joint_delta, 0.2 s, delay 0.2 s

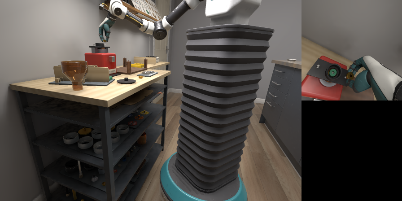R joints 20 48 93 16 -93 57, 458 -578 1076, 0 1 -100, 47 -88 -1, 16, tips 15 31 124, 24 63 125, 6 62 125, -10 43 56, -22 42 51. Torso joints 454. Base. Camera 720 560 1025, -46 -83 -32, -88 48 2

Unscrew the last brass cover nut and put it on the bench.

R366495661505496553485t503527489i497484494m500487494r500500500l500500500 B500500500
